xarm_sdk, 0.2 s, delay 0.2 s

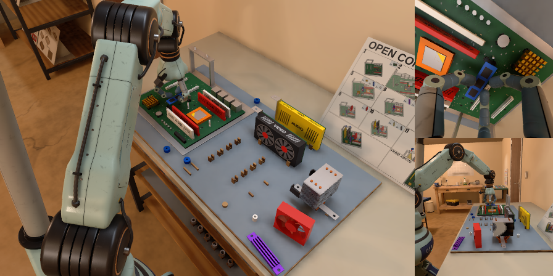R 408 403 52, 0 -2 -100, 0 100 -2, 23, tips 0 -24 133, 16 9 131, -13 9 132. Base. Camera -29 -344 726, 42 56 -71, 78 -63 -4
arm.set_servo_cartesian([407.7, 403.3, 52.2, -178.6, 0.0, -179.7])
arm.set_gripper_position(138)
arm.move_thumb(0.0, -24.0, 133.0)
arm.move_index(15.9, 9.4, 131.5)
arm.move_middle(-13.4, 9.2, 131.7)
base.move(0.0, 0.0, 0.0)

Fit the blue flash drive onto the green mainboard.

arm.set_servo_cartesian([408.0, 403.6, 42.9, -178.4, 0.0, -179.7])
arm.set_gripper_position(48)
arm.move_thumb(0.0, -19.2, 130.5)
arm.move_index(15.9, 6.6, 131.0)
arm.move_middle(-13.3, 4.5, 130.5)
base.move(0.0, -0.1, 0.0)
